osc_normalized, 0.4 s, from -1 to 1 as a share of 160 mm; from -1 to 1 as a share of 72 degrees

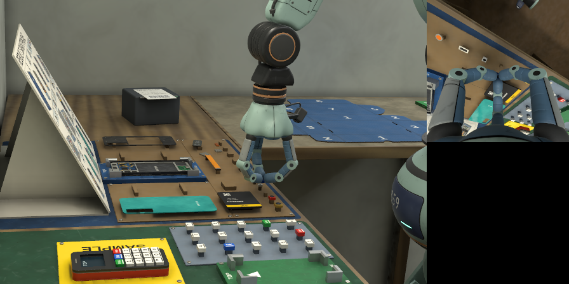R 363 63 29, 1 0 -100, -10 99 0, 5, tips 0 -10 132, 9 5 132, -10 5 132. Base. Camera 622 1274 435, -13 -96 -26, -99 12 6

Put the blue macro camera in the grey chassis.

[0.496, -0.198, 0.015, -0.004, -0.004, 0.007, 0.96, 0.000, 0.000, 0.000, -0.006, 0.002, -0.002, 0.000, 0.000, 0.000, 0.000, 0.000, 0.000]
